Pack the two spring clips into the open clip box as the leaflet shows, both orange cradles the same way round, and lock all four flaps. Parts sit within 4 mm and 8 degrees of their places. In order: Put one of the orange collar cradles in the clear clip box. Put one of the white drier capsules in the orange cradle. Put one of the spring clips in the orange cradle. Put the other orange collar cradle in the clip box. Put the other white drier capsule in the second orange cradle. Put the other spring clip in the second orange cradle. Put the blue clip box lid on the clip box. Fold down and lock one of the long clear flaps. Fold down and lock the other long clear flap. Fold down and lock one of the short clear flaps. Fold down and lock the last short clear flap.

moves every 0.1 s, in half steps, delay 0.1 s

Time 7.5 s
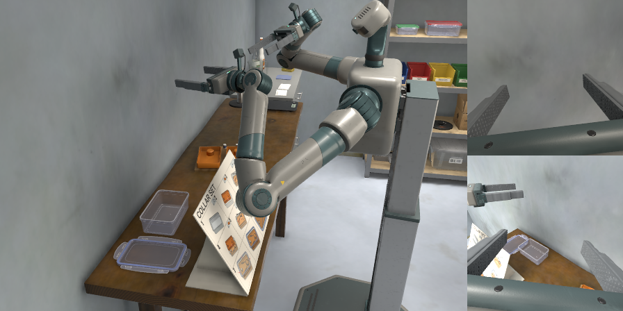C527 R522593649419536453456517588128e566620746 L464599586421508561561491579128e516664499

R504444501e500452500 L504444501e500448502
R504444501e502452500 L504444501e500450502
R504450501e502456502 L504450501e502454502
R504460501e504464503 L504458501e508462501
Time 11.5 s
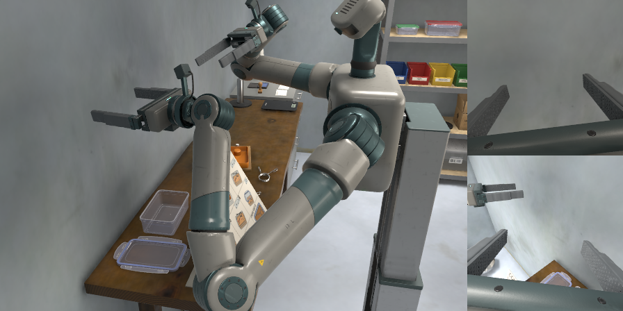C527 R482579546426536443445517582128e513606648 L432585476414508551550491586128e496650396

R489508506501502496500
R471520515504504491500e511514516
R450536527505506485500e522518526
R429554544506508481500e535522539
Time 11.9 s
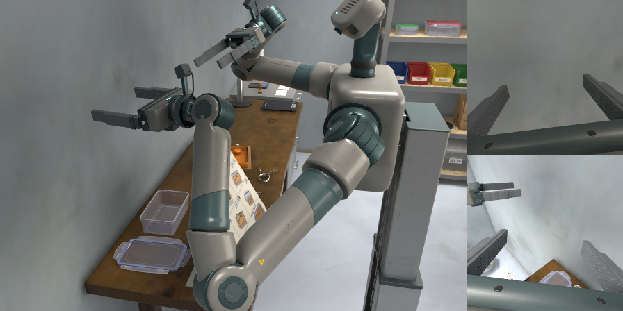C527 R479581546426538444446517583128e513607649 L432585476414508551550491586128e496650397

R407576562507510475500e544530547
R391600586507512471500e555534553
R378624610508516469500e564542559
R371652637506520467500e576538563
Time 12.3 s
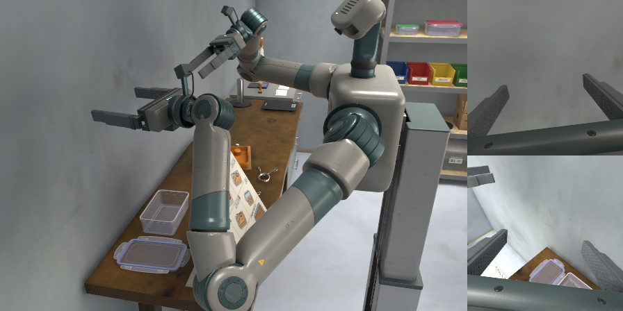C527 R465592555430550449453521586128e520610656 L432585476414508551550491586128e496650397

R373680668507524465500e584540564
R383706702509530463500e590540563
R404728734511532463500e595538560
R433746764512536466500e603530560
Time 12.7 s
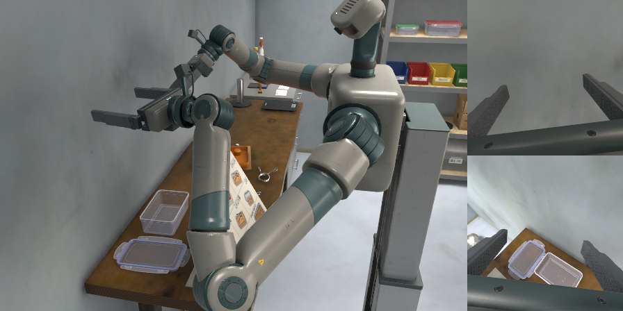C527 R444620580436565459468525591128e533617666 L432585476414508551550491586128e496650396

R469756787514538468500e606524556
R509754805516538470500e605522550
R548744810520536471500e604518544
R582726804521534473500e597514536
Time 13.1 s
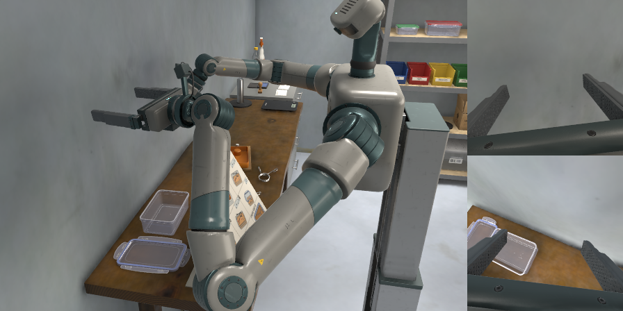C527 R436666630445581478494523597128e554622677 L432585476414508551550491586128e496650396

R609702789523532476500e590506531
R627672761524530478500e581504525
R631638728524526480500e570502519
R620606687521520484500e552500514
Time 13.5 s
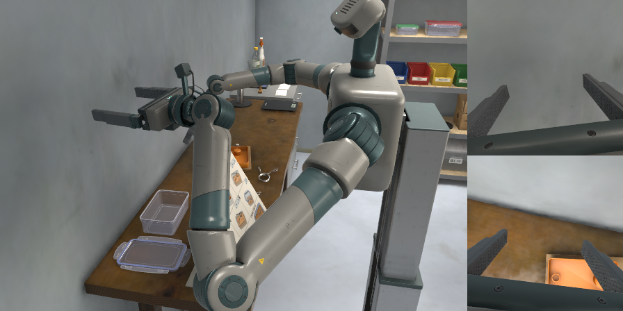C527 R450696672453588494512512599128e566623681 L432584477414508551550491586128e496650396

R600574643517514487500
R572546595512510492500
R540522550507506495500
R519508520
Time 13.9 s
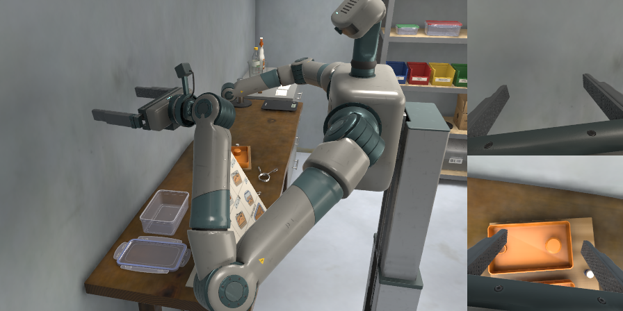C527 R467711698461592507521502598128e575623683 L432584477414508551550491586128e496650397

hold
hold
hold
hold
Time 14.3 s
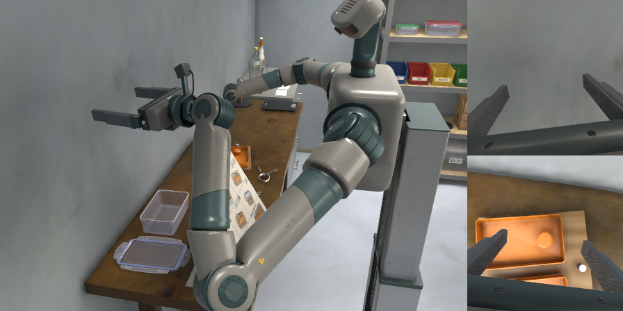C527 R469712701462592509523500597128e576623683 L432585477414508551550491586128e496650397

hold
R502496498
R503494496
hold
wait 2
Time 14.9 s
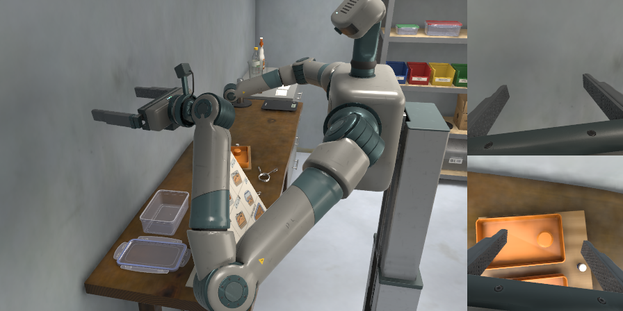C527 R470712701462592509523500597128e576623683 L432584477414508551550491586128e496650397

R502496498500500500460
R502496498500500500460
R502498498500500500460
R503498496500500500460
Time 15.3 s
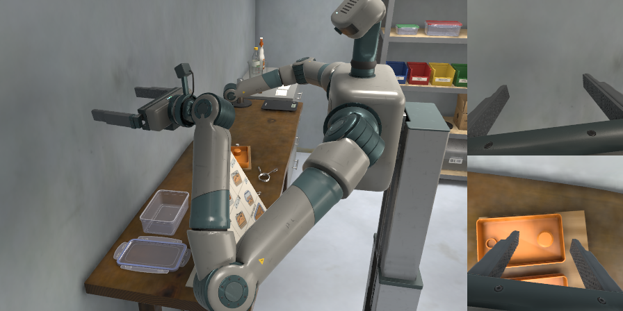C527 R470712701462592509523500597077e576623683 L432584477414508551550491586128e496650397

R503498496500500500467
hold
R500498498
R496510501500498500500
R489526504500494500500
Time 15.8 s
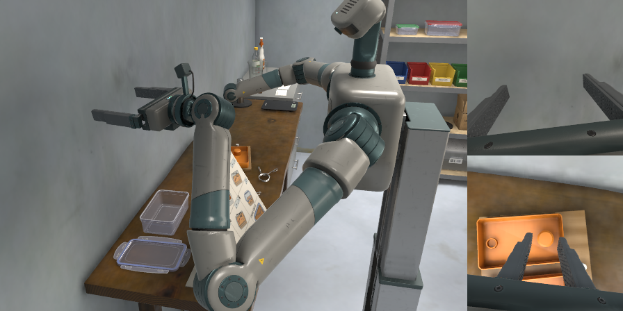C527 R470712700462592509523500597044e576623683 L432584477414508551550491586128e496650397

R487550506500492500500
R489572504
R494574501
R500564500
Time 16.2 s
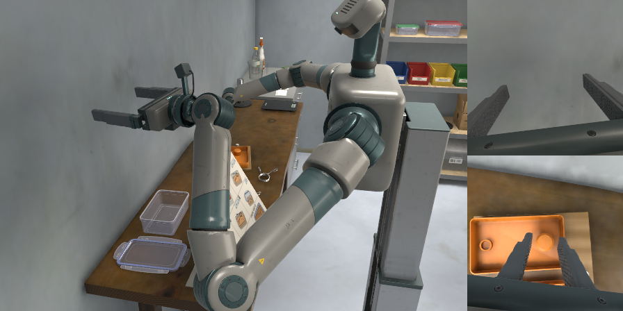C527 R468719701462592507519500598044e572626682 L432584477414508551550491586128e496650397

R500540500
R504520499
hold
hold
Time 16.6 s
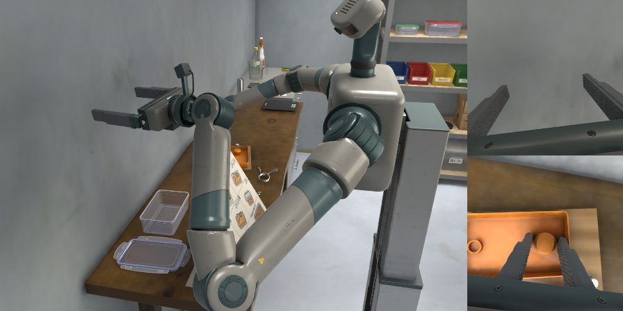C527 R467728702462592507519500598044e570630680 L432584477414508551550491586128e496650397

hold
R500498498500500500460
R500498498500500500460
R500498498500500500490
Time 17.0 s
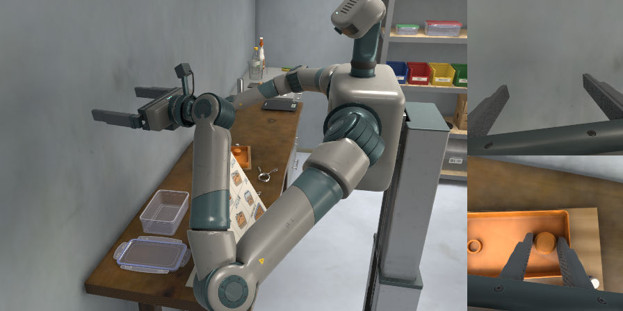C527 R467728702462592507519500598034e570631680 L432584477414508551550491586128e496650397

R502498498500500500490
R502496498500500500490
R502482498
R502460498
R500436490
R498422477500502500500
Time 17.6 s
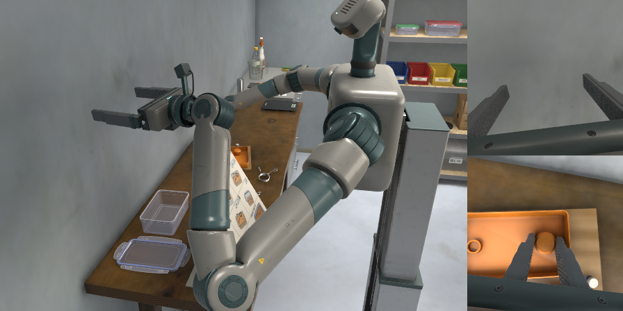C527 R467726702462592507519500598034e570630681 L432585477414508551550491586128e496650397

R491422448500504500500e507468507
R483432414500504500500e497474504
R476448386500506500500e484482499
R473460371e471492495
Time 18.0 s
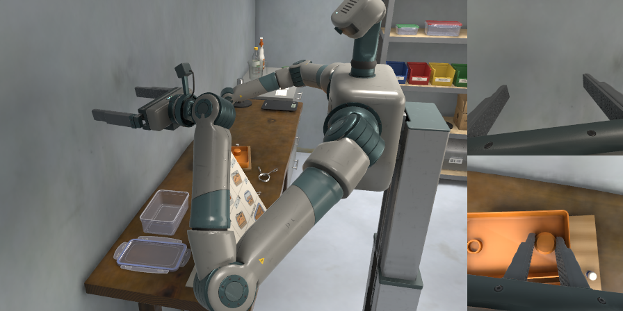C527 R466714695462592508521500598034e572624682 L432584477414508550550491586128e496650397

R472470365500506500500e461500491
R473474363e454502487
R473480361498506500500
R473482361
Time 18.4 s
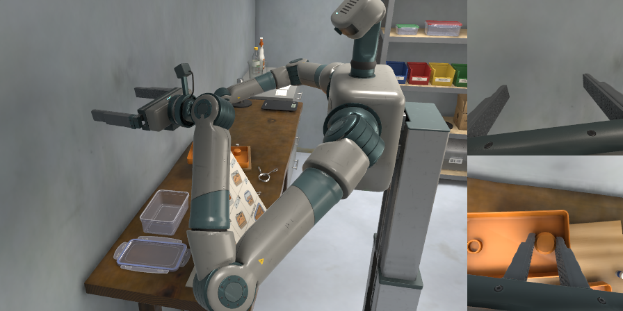C527 R461709674462592510524500597034e568623681 L432585477414508550550491586128e496650397

R473486359498506500500
R473488361
R473490361500506500500
R473492361e413522455
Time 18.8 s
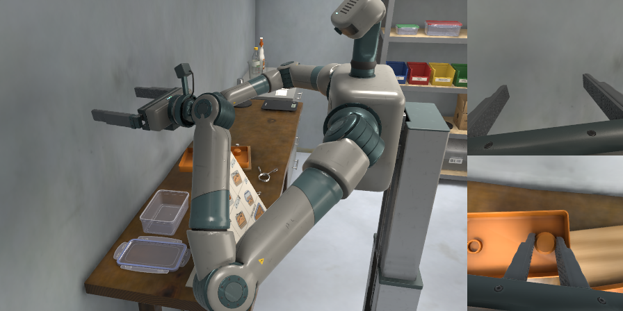C527 R456707651463592510527500596034e557626678 L432584477414508550550491586128e496650397

R471492360500504500500e406520448
R471494360500504500500e407520444
R473496361500506500500e404524435
R473498361e405524430
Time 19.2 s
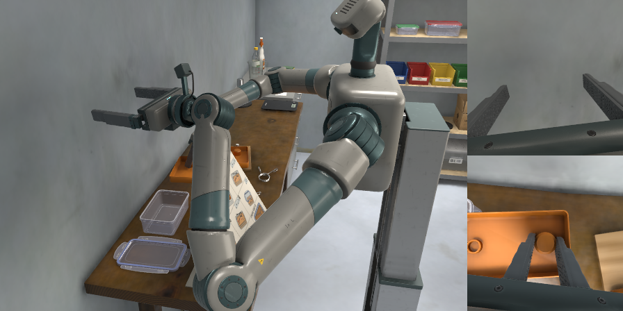C527 R451706628463592511529500596034e543629670 L432585476414508550550491586128e496650397

R473500361500506502500e406524424
R473502361
R473506363500506502500
R474510367500506500500
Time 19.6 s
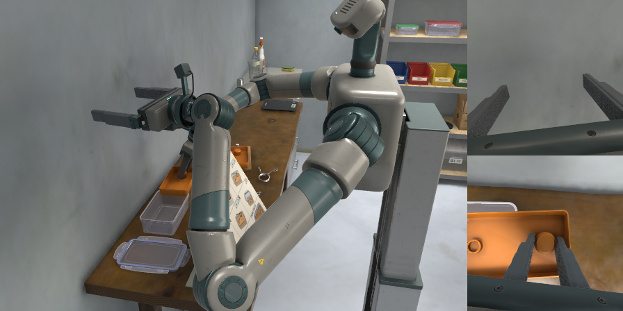C527 R446706605463592513533500595034e528633659 L432585476414508550550491586128e496650397

R477516384
R483520405500504500500
R491516439
R498510467498502502500
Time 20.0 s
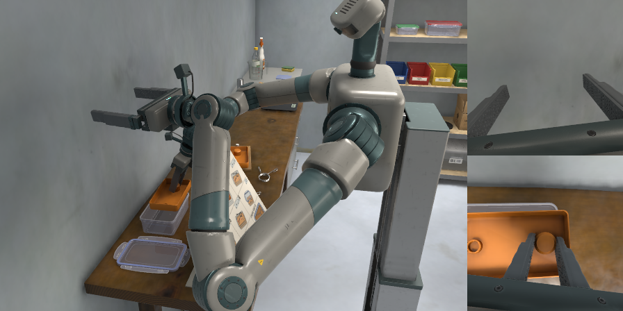C527 R441709585464592514535499594034e516638644 L432585476414508550550490586128e496650397

hold
hold
hold
hold
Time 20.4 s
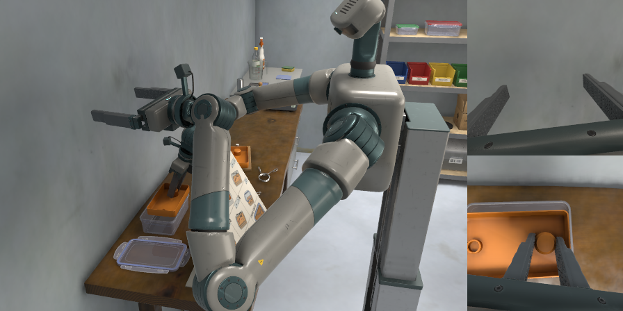C527 R440710581464592514536500593034e514640641 L432585476414508551550491586128e496650396

hold
hold
R503498505
hold
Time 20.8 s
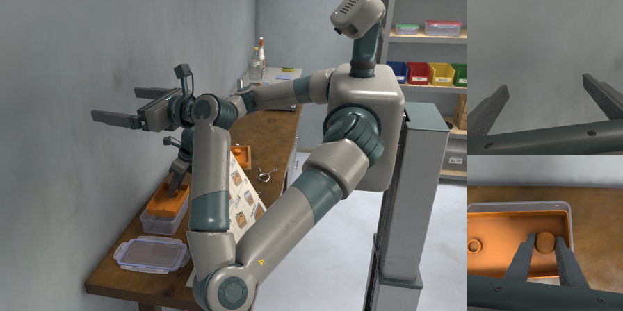C527 R440710581464592514536500593034e514640641 L432585476414508551550491586128e496650396

hold
hold
hold
R486504508e493494495
R473512511500500502500
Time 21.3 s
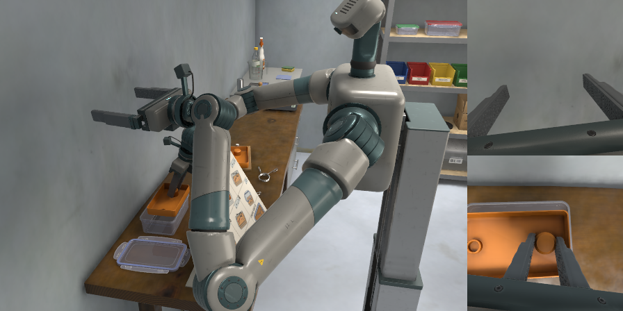C527 R440710581464592514536500593034e514640641 L432585476414508551550491586128e496650396

R473530511
R484550509
R495572505
R500584502
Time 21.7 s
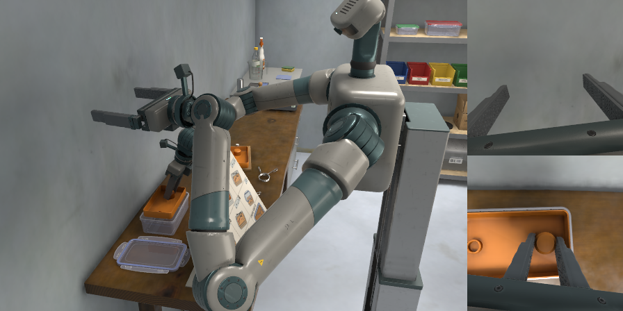C527 R436715583463592514536500593034e513641640 L432585476414508551550491586128e496650396

R502578500
R502560500
R502534500
hold
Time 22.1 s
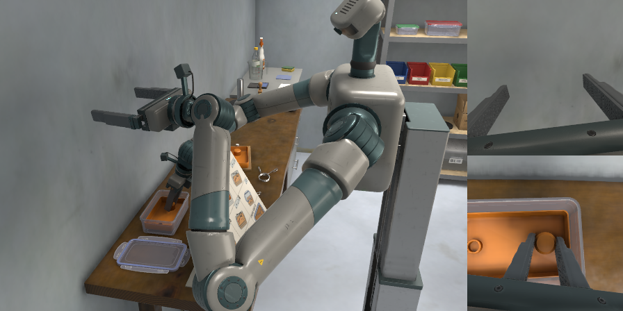C527 R436728583463592514536500593034e515648637 L432585476414508551550491586128e496650396

hold
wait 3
R504500503
R504500503500500502500
hold
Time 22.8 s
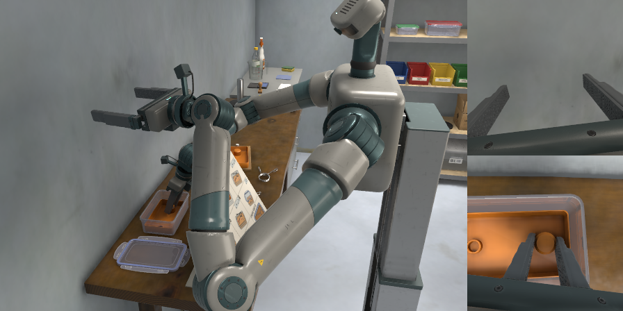C527 R436730583463592514536500593034e515649637 L432585476414508551550491586128e496650396

hold
hold
R504502503500500500510
R504502503500500500509
hold
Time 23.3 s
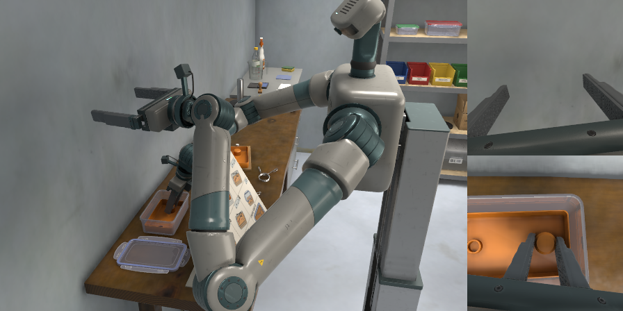C527 R436730583463592514536500593036e515649637 L432585476414508551550491586128e496650396

R502498500
R502494500
R502474500
R502450500
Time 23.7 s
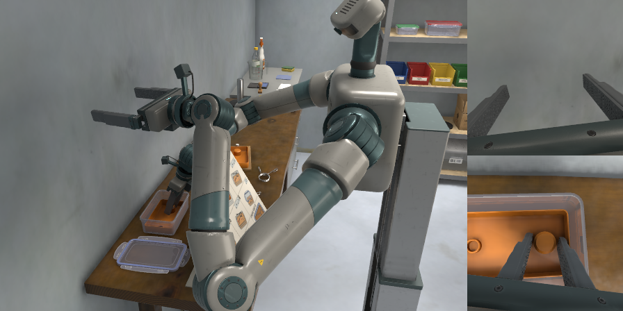C527 R436730583463592514536500593043e515649637 L432585476414508551550491586128e496650397

R502420502e489456514
R503402505e488446518
R509400520500504500500e495442528
R517416540500510500485
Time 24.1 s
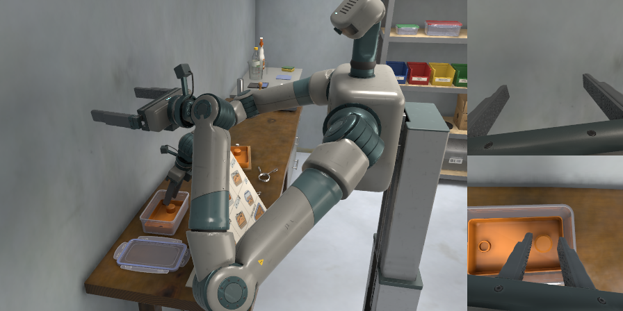C527 R436717583462592514536501593043e514644640 L432585476414508551550491586128e496650396

R529438575500514500500
R538454605500516500500
R546468626500516498500
R548478635500516498500
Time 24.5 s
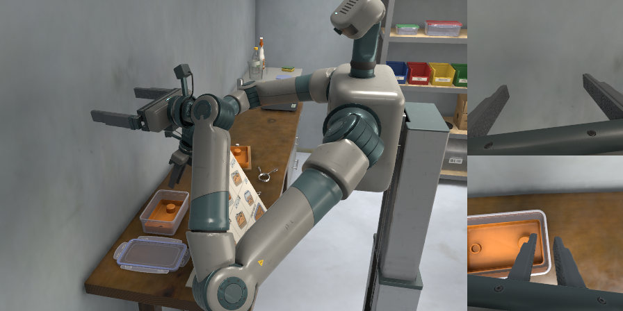C527 R440707596463592517543501590028e518637648 L432585476414508551550490586128e496650396

R550484635500514498500
R550490635500514500500e583476576
R550492635500514500500
R550494637500514500500
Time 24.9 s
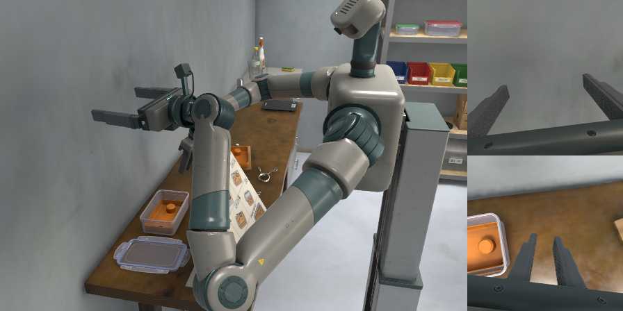C527 R448705618465592520550500586028e531633661 L432584476414508551550491586128e496650396

R550496637500514500500
R550498637500514500500
R552500636500514498500
R550500635500512500500e581474544
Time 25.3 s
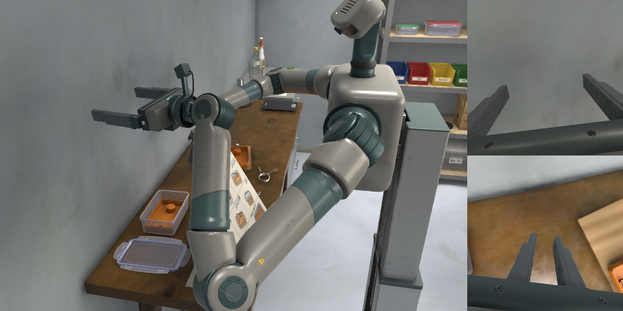C527 R456704640467592522557501582028e546630672 L432584476414508551550491586128e496650396

R550500635500512500500
R550500637500514500500
R550502635500514500500
R550504635500514500500
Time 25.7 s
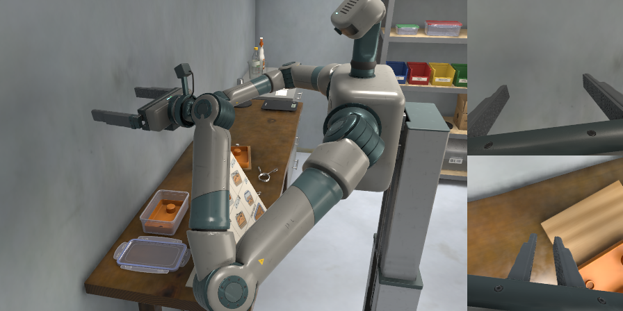C527 R464705663469592524563501578028e560626679 L432584476414508551550491586128e496650397

R550506635502514500500
R550508635502514500500
R550510635502514500500e546484513
R551510633500514500500
